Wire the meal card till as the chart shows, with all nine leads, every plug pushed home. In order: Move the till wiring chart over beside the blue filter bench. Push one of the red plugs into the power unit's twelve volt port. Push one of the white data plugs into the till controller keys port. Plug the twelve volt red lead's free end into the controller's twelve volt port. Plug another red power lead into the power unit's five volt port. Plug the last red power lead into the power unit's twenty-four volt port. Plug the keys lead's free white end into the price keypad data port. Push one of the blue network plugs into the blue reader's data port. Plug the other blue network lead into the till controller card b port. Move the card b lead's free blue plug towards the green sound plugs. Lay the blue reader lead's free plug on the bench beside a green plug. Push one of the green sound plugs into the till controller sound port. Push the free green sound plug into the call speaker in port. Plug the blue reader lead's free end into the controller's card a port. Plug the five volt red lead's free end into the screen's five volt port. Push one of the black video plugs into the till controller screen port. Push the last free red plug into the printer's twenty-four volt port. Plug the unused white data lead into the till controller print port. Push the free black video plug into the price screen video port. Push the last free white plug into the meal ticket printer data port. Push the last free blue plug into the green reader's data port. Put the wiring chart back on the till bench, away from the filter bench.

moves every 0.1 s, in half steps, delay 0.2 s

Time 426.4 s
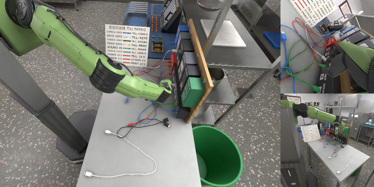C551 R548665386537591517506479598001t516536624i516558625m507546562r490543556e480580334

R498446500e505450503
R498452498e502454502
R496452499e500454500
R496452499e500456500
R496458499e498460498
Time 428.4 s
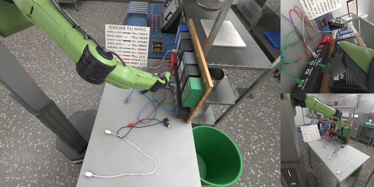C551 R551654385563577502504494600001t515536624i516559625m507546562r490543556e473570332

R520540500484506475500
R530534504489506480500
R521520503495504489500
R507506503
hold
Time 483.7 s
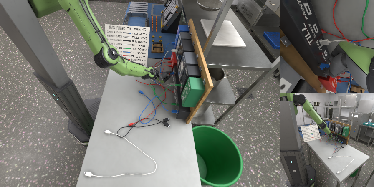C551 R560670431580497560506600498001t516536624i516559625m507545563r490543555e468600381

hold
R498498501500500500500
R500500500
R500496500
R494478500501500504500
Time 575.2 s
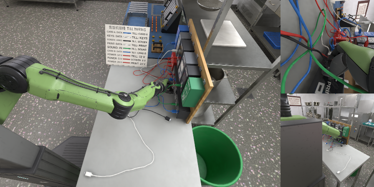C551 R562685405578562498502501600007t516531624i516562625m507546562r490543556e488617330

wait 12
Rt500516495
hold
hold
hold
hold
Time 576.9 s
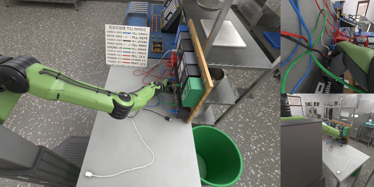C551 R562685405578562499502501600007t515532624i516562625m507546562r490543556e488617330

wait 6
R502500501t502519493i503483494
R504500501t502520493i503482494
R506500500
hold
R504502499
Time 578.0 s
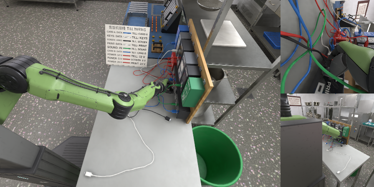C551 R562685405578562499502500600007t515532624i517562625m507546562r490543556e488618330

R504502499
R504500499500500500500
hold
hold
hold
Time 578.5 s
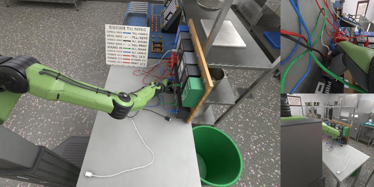C551 R563685405579562499502500600007t515532624i517562625m507546562r490543556e488618331

hold
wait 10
Rt503520493
hold
hold
hold
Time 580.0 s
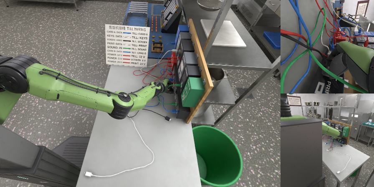C551 R563685405579562499502500600007t516532624i517562625m507546562r490543556e488618331

hold
hold
hold
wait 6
Rt502528489i504474489
R504500499t502529487i504472487
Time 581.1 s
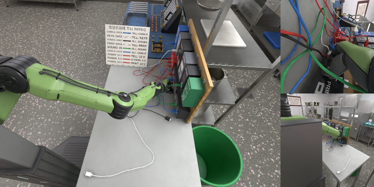C551 R563685405579562499501500600007t517532624i517562625m507546562r490543556e488618331

R507500498t502530487i506471487
R507502498501500498500
R509502499
hold
hold
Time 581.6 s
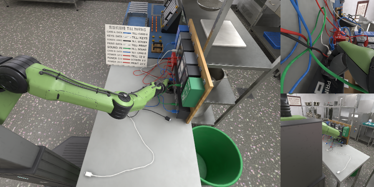C551 R563685405579561499501500600006t518533624i515562625m507546562r490543556e487619331

Rt499530487
hold
hold
hold
hold
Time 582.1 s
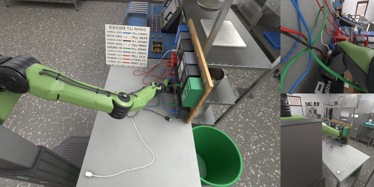C551 R564685405579561499501500600006t517533624i515562625m507546562r490543556e487619331

hold
hold
hold
hold
hold
hold
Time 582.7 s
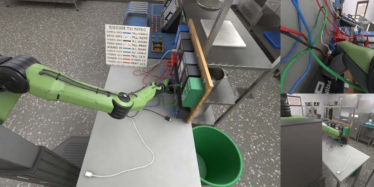C551 R564685405579561499501500600006t517533624i515562625m507546562r490543556e487619331

Rt499529487i506470486
hold
hold
hold
hold
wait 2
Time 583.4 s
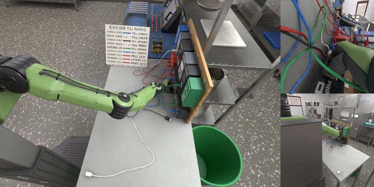C551 R564685405579561499501500600006t515533624i515562625m507546562r490543556e487619331

hold
hold
hold
hold
hold
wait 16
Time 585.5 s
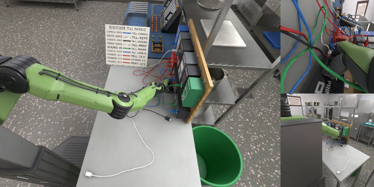C551 R564685405579561499501500600006t515533624i515562625m507546562r490543556e487619331

hold
hold
hold
hold
hold
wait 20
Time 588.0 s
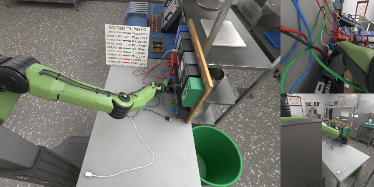C551 R564685405579561499501500600006t515533624i515562625m507546562r490543556e487619331

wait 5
Rt504541478i508460476m499500501
Rt505544475i509457473
Rt505545474i509457472
hold
Ri509456472
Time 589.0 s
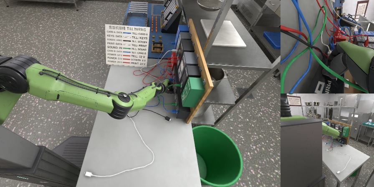C551 R564685405579561499502500600005t515533624i516562625m506545563r490543556e487619331

R506500500t506543475
hold
R506500500
hold
R508500501
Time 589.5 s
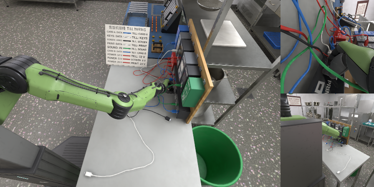C551 R564685405579561499502500600005t515534624i516563625m506546563r490543556e487619331

hold
hold
R507502498
hold
R506500500
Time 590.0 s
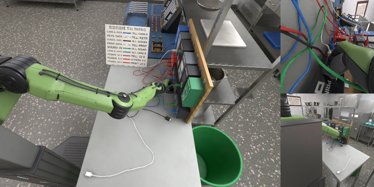C551 R564685405579561499502500600005t517534624i516563625m506546563r490543556e487619331

hold
hold
Rt502542476i510454471
hold
hold
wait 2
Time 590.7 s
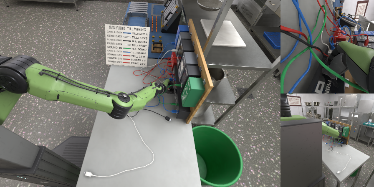C551 R564685405579561499502499600005t517534623i515563625m506546563r490543556e487619331

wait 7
Rt501542476i510454470
hold
hold
hold
hold
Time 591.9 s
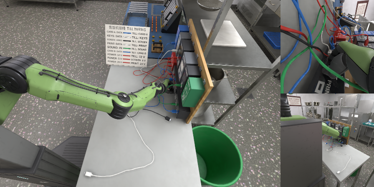C551 R564685405579561499502499600005t517534623i516563625m506546563r490543556e487619331

hold
hold
hold
hold
hold
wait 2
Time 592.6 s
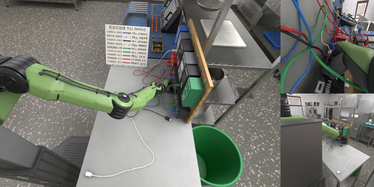C551 R564685405579561499502499600005t517534623i516563625m506546563r490543556e487619331

Rt500542476
hold
hold
hold
hold
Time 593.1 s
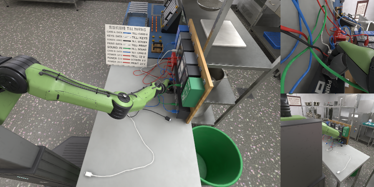C551 R564686405579561499502499600005t516534623i516563625m506546563r490543556e487619331

hold
hold
hold
hold
hold
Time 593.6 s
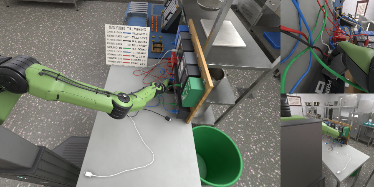C551 R564686405579561499502499600005t515534623i516563625m506546563r490543556e487619331

hold
hold
hold
hold
hold
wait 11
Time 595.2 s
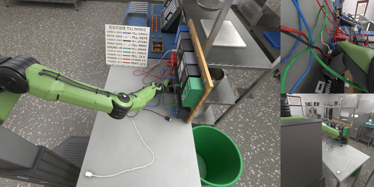C551 R564685405579561499502499600005t515534623i516563625m506546563r490543556e487619331

hold
hold
hold
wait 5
Rt501541477i509453469
Rt500539480i509456473m500500499r500500499
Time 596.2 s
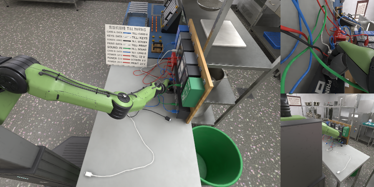C551 R564685405579561499502499600005t515534623i516563625m506546563r490543556e487619331

R503500503t498532485i507461479
R498500506t497522491i504472488
R499500504t500508497i502491497m500500501r500500501
Rt503502499i499503500m500500501r500500501
Rt504500499i498505500
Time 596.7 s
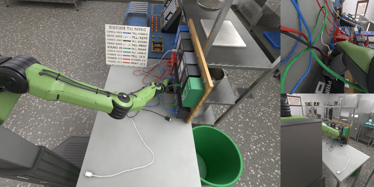C551 R563686405579561499502500600006t511532624i518561625m506545562r490543555e487619331

R501500498500500500500t503499500i499504500
Rt501497500i500504500
R496498501
R482500502497500501500t500496500m500499502r500499501
R469500504497500503500t500496500i499499500m500499505r500498505
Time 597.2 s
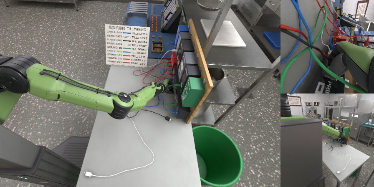C551 R564686405579561499502500600012t515530623i516568625m506545563r490543556e487619331

R465500503497500503500t500497501m500500506r500497506
R470502502497500503500i499499500m500500506r500498506
R480502502m500501504r500499505
R494500500m500500502
Rm500500502r500500502
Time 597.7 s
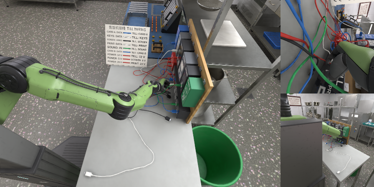C551 R556686406577563497502503600016t515525624i515568625m506544570r490540563e488616329

Rt500504500i500498500m500499503
Rt500505500i500497500m500499503
Rt500505500i500497500
Rt500504500i500497500
Rt500504500i500497500
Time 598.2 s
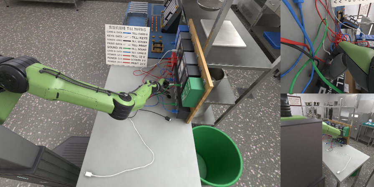C551 R556686406577563497502503600010t515530624i515566625m506543574r490540566e488616329

Rt500504500i500496500
Rt500504500i500496500
Rt500504500i500496500
Rt500504500i500496500
Rt500504500i500496500
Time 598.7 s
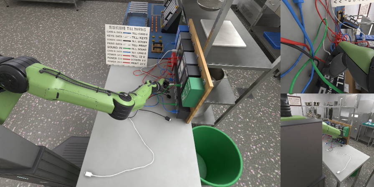C551 R556686406577563497502503600001t515536624i516561625m506544574r490540566e488616329

Rt500504500i501496500
Rt500504500i501496500
Rt500504500i501496500
Ri500496500
Rt500501500i500496500
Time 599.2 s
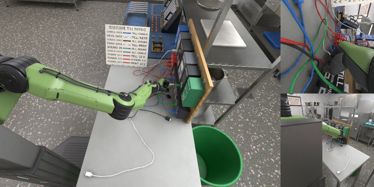C551 R556686406577563497502503600000t515541625i517555625m506544574r490540566e488616329

Rt500506498i500495498m500500499
Rt501513495i502488495m500500497r500501498
Rr500500497
Rt501505499i501496499m500500497r500500497
Rt501504499i501497499m500500497r500500498
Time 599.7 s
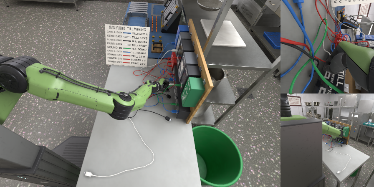C551 R556686406577563497502503600000t515543624i516553625m506544572r490541565e488616329

R496498494499502502500t500498500i500502500m500500499r500501500
R493498489497502501500t500488500i499510500m500500502r500500502
R497500484497500501500t500481500i499516500m500500505r500500504
R500504481497500503500t500483500i499515500m500499503
R500510481i499509500m500500502
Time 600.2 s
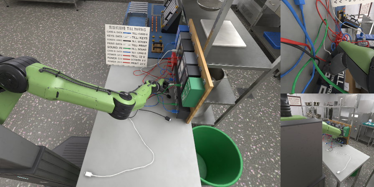C551 R555686404577564496502504600000t515537625i516559626m506544571r490541564e489614328

R501512485
R503516491
R504518495500500500500
R503518497
R503518499
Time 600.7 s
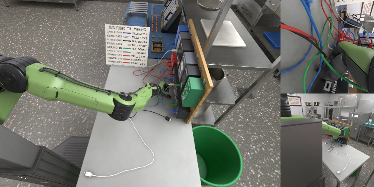C551 R556689401576565495503505600019t515523624i515571626m506544574r490541566e489614327

R503518499502500501500i500499500
R502514501
R502508501
Rt500501500
hold
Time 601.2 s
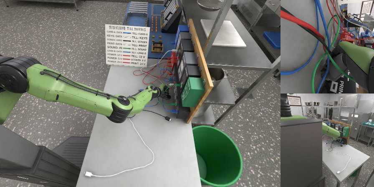C551 R557694400576565495503504600019t515523624i515570626m506544574r490541566e486620327

hold
R502498501t500503499i500496499
R504498501t500506499i500493499m500500498r500500498
Rt500504500i500495500m500500501r500499500
Ri500497500m500500501
Rt500502501i500496501r500500501
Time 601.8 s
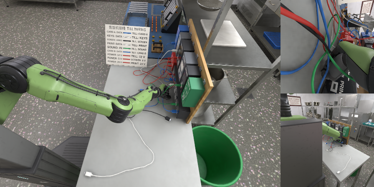C551 R557694400576565495503504600011t515528624i515565625m506543573r490540565e486620328

Rt500503500i500496500
Rt500504500i500495500
Rt500502499
Rt500507498i501492498m500500498r500500498
Rt501509498i502490497m500500497r500500497
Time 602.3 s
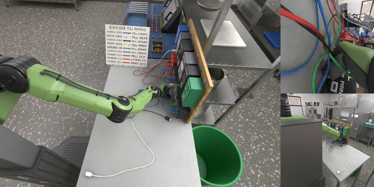C551 R557694400576565495503504600009t515529625i515562626m506543575r490540566e486621328

R496504501m500500497r500500497
R493508502m500500497r500500497
R493508502m500500497r500500497
R491508501m500500497r500500497
R491508501
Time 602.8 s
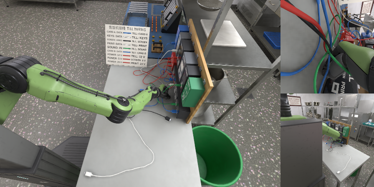C551 R556695400576565495503505600008t515529625i516561626m506544570r490540562e485622328

R496508501t501509498m500500497r500501498
R496506499
hold
Rm500501498r500501498
hold
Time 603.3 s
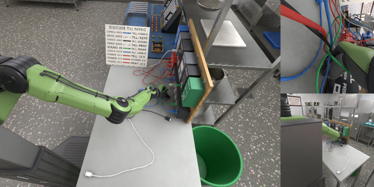C551 R555696401575565495503505600008t515529625i516560626m507544567r490541559e485622328

hold
hold
hold
hold
R496506499498500499500t501512497i502490497r500500501
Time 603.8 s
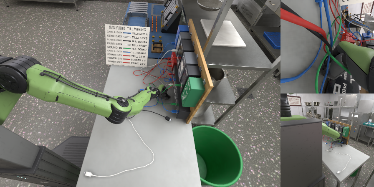C551 R555696401575565495503505600009t515529625i516560625m507545565r490542557e485622328

Rt502520494i503482493
R496500499t503528489i505474488
R496492499i505473488m500500499r500501499
R499478504m500500498
R501468511501500498500r500501498
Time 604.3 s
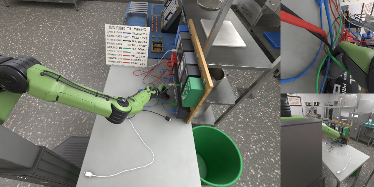C551 R555695401576565494503506600007t514531624i516560625m507545565r490542558e486621327

R501466515501500496500
R504468518503500497500
R504476518
R506484515503500497500
R504492508501500498500
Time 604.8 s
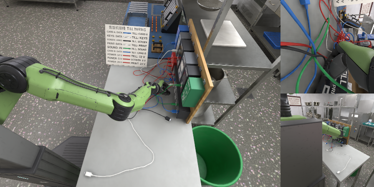C551 R556687405577564496503504600007t514531624i516560625m507545563r490543556e488616328

hold
hold
R499498502
R497500503 B500500498
R496500505500498500500 B500500496
R499500502 B500500496
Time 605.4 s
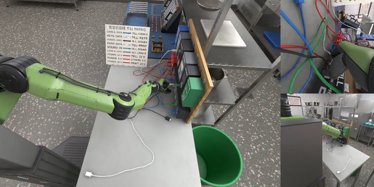C551 R556686406577563496503503600007t514531624i516560625m507545563r490543556e488616328

hold
R497500501
R496500505
R496500507
R497498503500500500500
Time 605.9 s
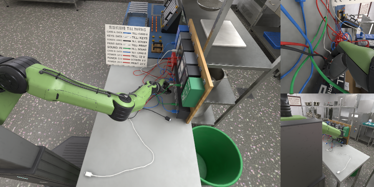C551 R556686405577563496503503600007t514531624i516560626m507545563r490543556e488616328

hold
hold
R500500500
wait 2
R506492502505504504500
R510486501510506508500
R510488501507504504500
